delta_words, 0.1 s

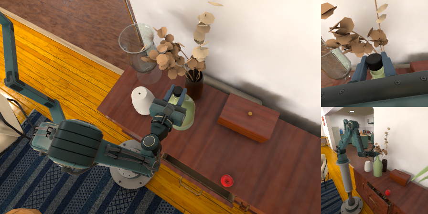R -23 633 294, 38 23 90, 92 0 -39, 32. Camera 964, -13 93 35, 99 13 0

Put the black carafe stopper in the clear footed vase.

R left 1 up 4 near 3 tipnear 1 close 31
